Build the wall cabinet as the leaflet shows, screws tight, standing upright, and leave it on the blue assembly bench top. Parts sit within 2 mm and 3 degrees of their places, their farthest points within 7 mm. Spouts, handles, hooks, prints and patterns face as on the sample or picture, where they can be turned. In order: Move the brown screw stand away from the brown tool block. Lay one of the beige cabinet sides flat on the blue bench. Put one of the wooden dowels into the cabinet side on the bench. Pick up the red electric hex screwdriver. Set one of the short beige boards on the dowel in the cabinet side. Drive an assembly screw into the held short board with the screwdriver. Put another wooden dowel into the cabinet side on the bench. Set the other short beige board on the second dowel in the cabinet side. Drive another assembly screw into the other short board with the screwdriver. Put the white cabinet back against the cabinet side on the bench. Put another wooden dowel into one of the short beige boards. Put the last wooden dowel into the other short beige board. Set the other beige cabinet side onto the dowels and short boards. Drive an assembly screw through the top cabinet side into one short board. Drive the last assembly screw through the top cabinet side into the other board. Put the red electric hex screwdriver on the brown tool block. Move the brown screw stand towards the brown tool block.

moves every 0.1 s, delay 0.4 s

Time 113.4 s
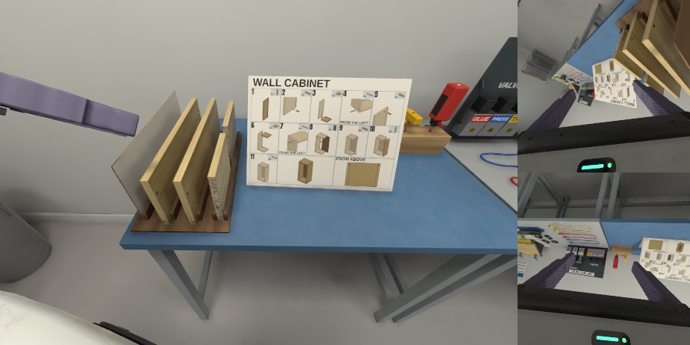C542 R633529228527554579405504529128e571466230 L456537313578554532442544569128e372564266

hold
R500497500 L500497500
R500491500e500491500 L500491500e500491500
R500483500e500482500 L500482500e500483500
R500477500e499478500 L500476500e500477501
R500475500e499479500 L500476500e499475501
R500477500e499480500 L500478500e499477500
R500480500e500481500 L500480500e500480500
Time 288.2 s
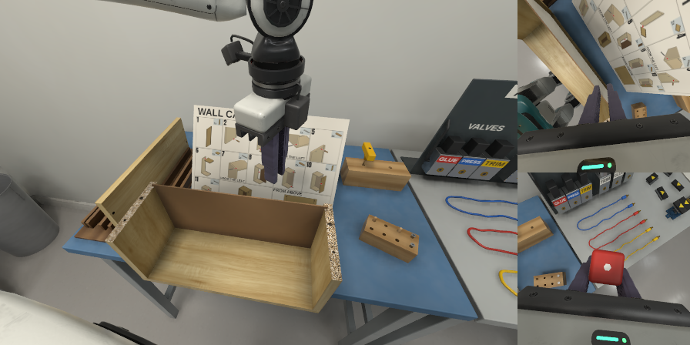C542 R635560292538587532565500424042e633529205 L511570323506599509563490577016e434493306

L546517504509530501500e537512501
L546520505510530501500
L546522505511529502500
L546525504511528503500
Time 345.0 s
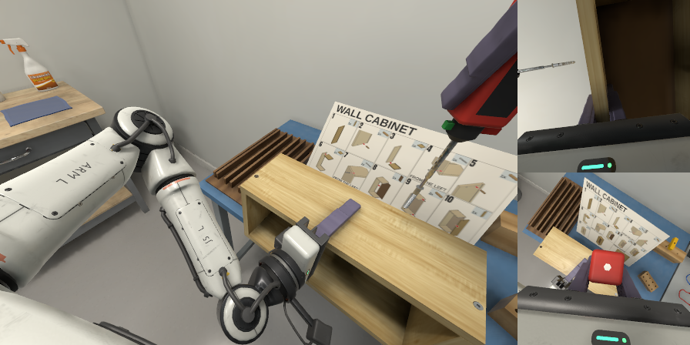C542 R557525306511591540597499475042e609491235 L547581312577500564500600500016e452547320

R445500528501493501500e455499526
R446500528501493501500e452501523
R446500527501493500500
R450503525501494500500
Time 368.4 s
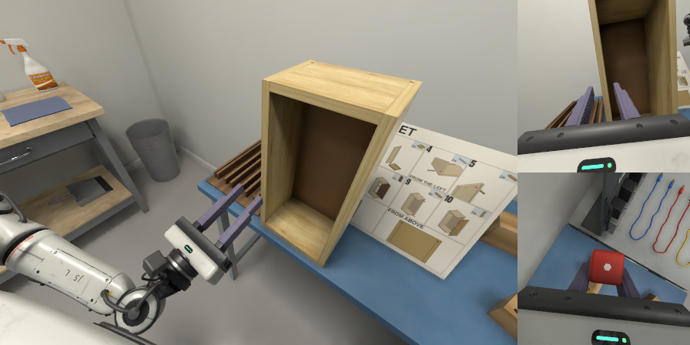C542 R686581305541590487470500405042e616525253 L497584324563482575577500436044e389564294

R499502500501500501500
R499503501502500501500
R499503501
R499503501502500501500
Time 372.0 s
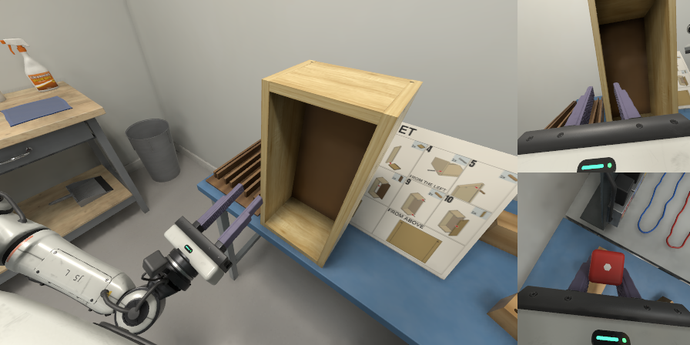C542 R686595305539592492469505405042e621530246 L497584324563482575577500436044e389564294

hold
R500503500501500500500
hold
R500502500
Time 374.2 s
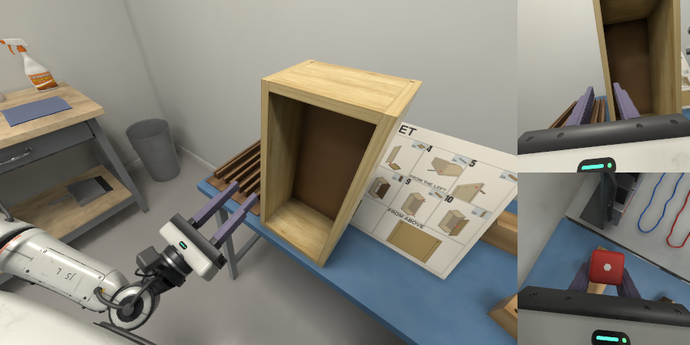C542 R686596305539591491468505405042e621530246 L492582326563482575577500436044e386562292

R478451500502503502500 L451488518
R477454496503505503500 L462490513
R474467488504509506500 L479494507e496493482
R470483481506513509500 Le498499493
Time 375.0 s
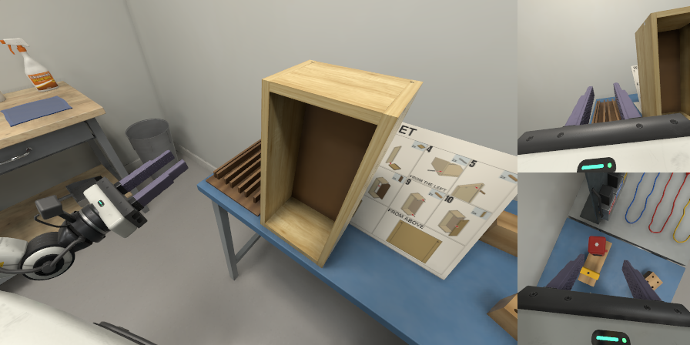C542 R671568303533594494458509410084e622516239 L455573341564482575576500435044e366534259

R464538468504519511500
R465539467503518510500
R465539466502518509500
R467539467502517508500
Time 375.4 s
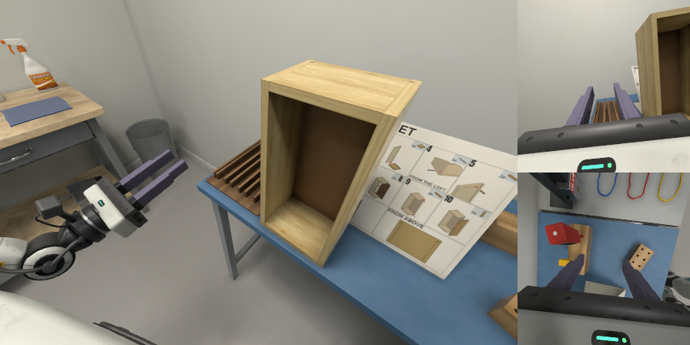C542 R654576290517598498434510426084e630520220 L455572341563482575576500436044e366534259

R476539476501512506500
R486536486500506504500
R494523494499503502500
hold
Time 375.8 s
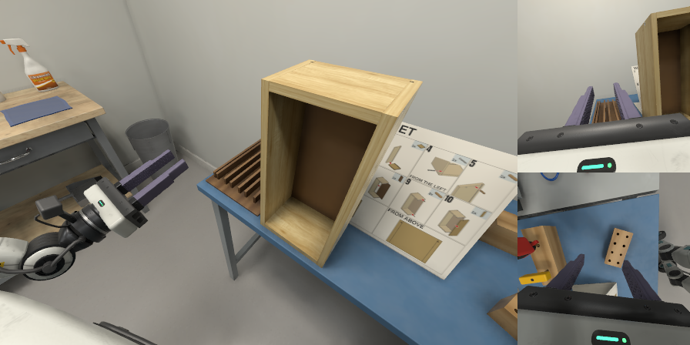C542 R639593275504600500415504448084e633529202 L455573340563482575576500436044e366534259

L499500500
R500500500
hold
hold
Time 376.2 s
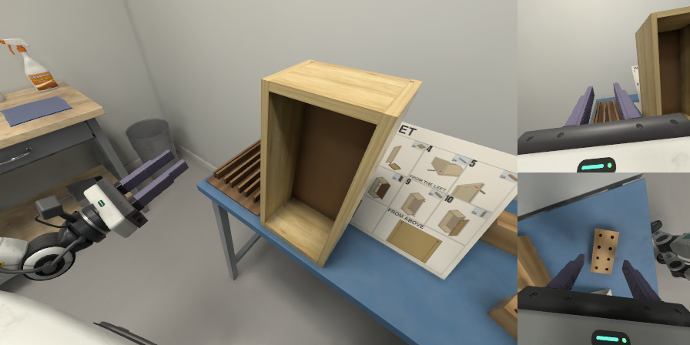C542 R634605269500600500410500456084e633535194 L455573340563482575577500436044e366534259

hold
R500501500
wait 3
R500506501
R500513501
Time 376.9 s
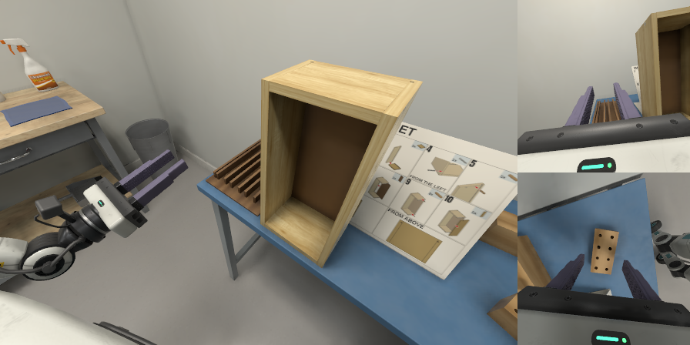C542 R634605269500600500410500456084e633535194 L455573340563482575577500436044e366534259

R500519501e499497502
R500522501e501499503
R500522501e500502503
R500523500
R501519501
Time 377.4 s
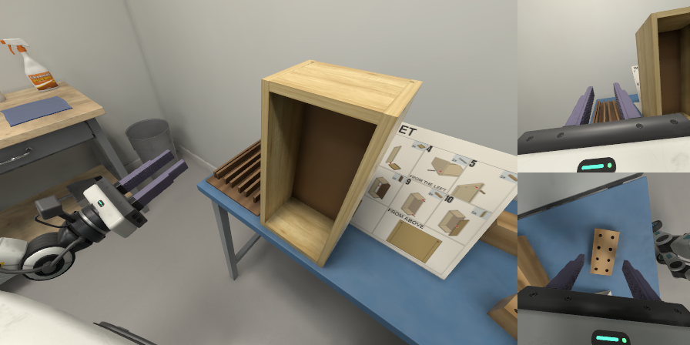C542 R634608270500600500410500456084e633535195 L455573340563482575577500436044e366534259

R500515500500499500460
R499509500500499500460
R500503500501500500460
hold
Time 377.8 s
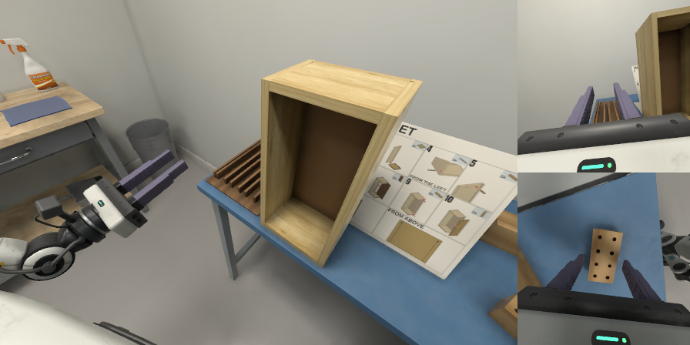C542 R634618270500600500410500456084e633535197 L455573340563482575577500436044e366534259

R500499500500500500460
R500499500500500500490
R500498500500500500490
R500491500500500500490
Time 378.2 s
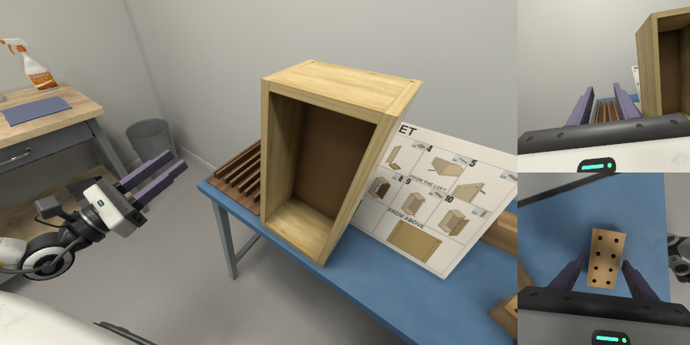C542 R634622270500600500411500455072e633536197 L455572340563482575577500436044e366534258

R500482500
R500473495
R502466487500501499500
R504465474501503499500
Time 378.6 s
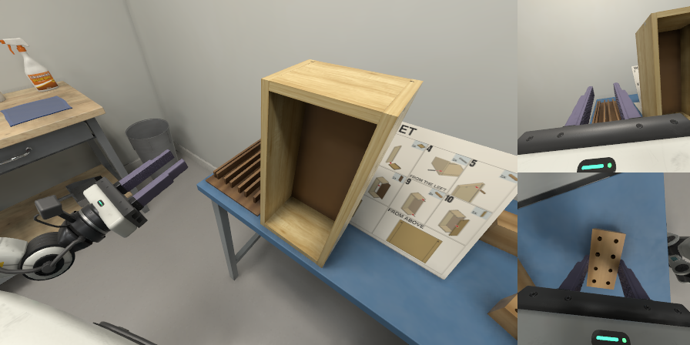C542 R634622270500600500411500455060e633536197 L455572340563482575577500436044e366534258

R506468462502504499500
R506469455502505499500
R505468453502505499500
R504468453501504499500
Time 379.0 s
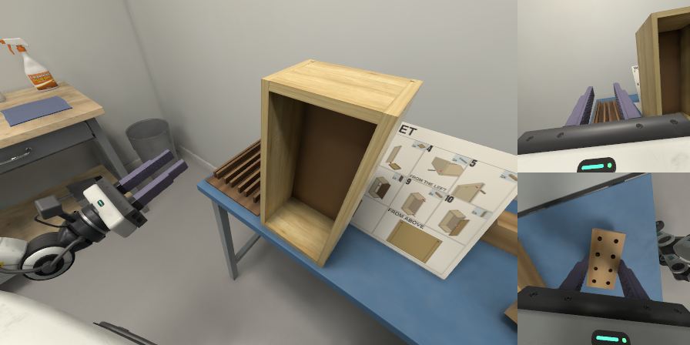C542 R634611267500600501410501456060e633536192 L455572340563482575577500436044e366534258

R501468453500504500500
R499466453500505500500e482506472
R497465454499504500500e482494472
R493464455498504501500e482486473
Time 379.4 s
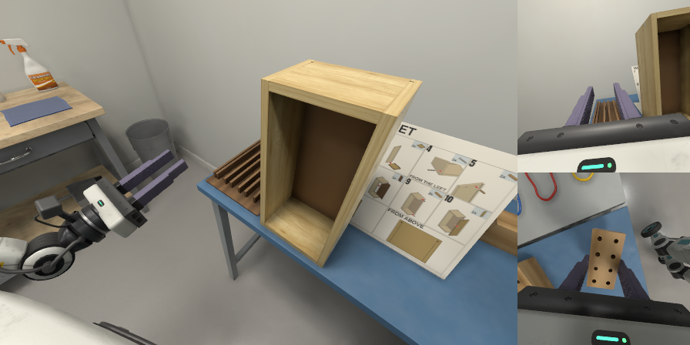C542 R637597249502600505408504462060e626544172 L455572340563482575576500436044e366534259

R490464456498504502500e480477473
R487464458497503502500e475466471 Le500501498
R484465463496502502500e473459474
R486472474497502502500e477465482
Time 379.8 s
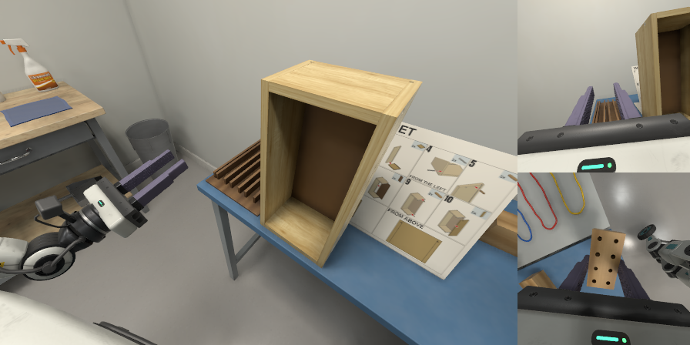C542 R636582228503600506405505468060e618548159 L455573341563482575577500436044e366534259

R491482485498501501500e485478490
R496491493e493490496
hold
hold
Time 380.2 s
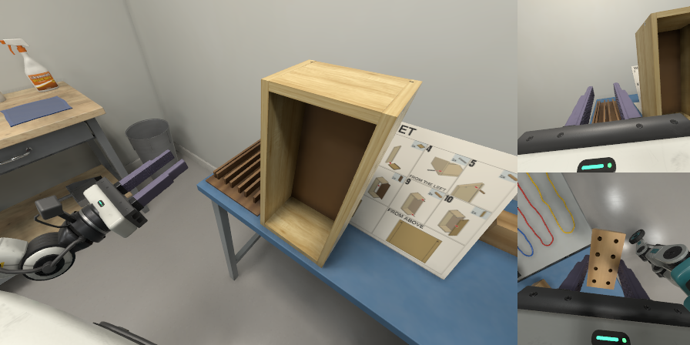C542 R631567210501600502404502473060e607534146 L455573341563482575577500436044e366534259

hold
B502500495
B507500481
R500500500 B512500465
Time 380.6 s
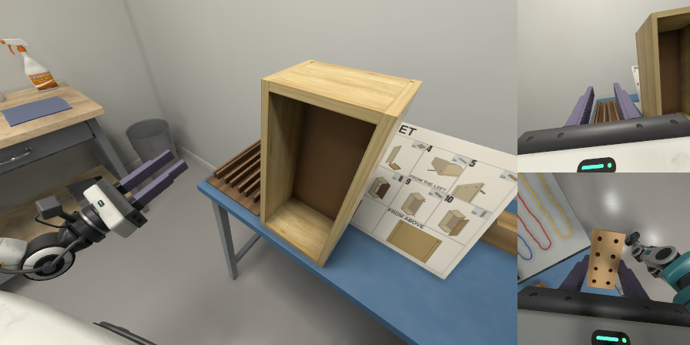C542 R628562206501600500404501474060e603528143 L455573340563482575577500436044e366534258

R500500500 L502501501 B515499456
B514499460
B509500475
B506500492
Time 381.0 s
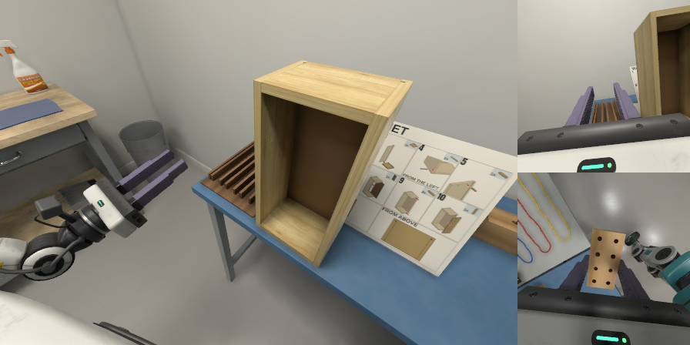C542 R629562206501600500404501474060e604528145 L455572341563482575577500436044e365534256

R499499500 L497499499 B514500500
B530500501
R501500504499500501500 B543500500
B546500500
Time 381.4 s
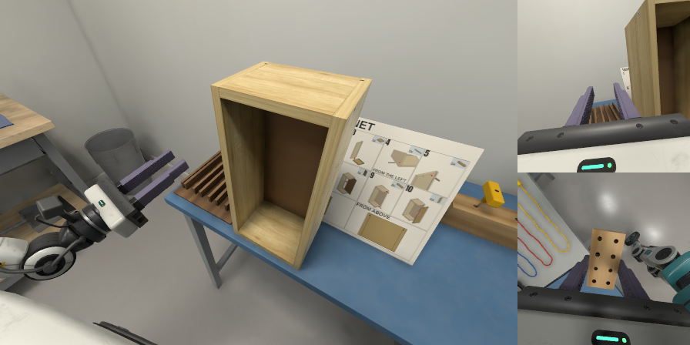C543 R628562205500600501404501474060e602528143 L455573340563482575577500436044e365534258

R500499500 B541500500
B527500500
B511500501
L499499497 B501500508
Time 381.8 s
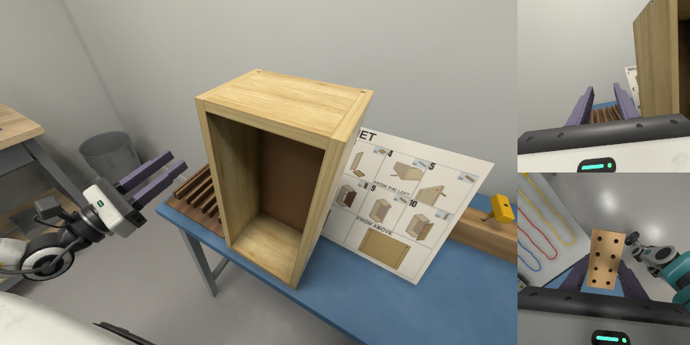C543 R628562206500600500404500474060e602528140 L455573340563482575577500436044e365534255

B499500520
R500499501 B501500533
B503500545
L499501501 B505500555
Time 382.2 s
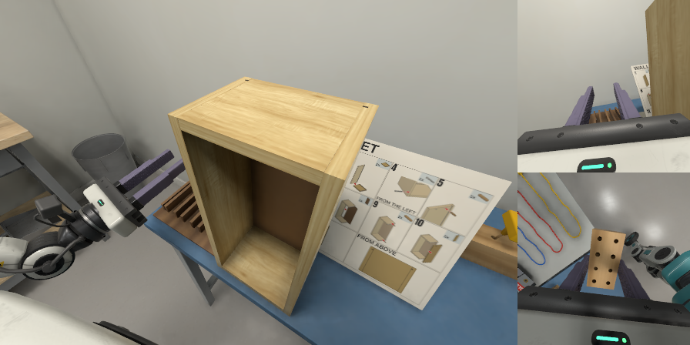C543 R628562205500600500403500474060e603528143 L455572340563482575576500436044e366534258

R499499501 B506500563
L499500500 B506501569
B506501572
B506500573
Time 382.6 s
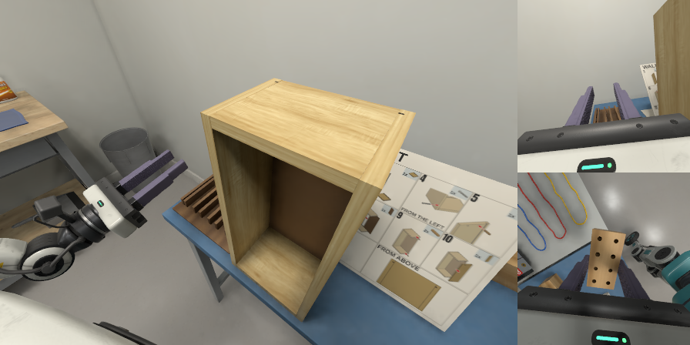C542 R628562206500600500403500474060e601528141 L455573340563482575577500436044e367534261

B506500571
B505500567
B505500561
B504500553
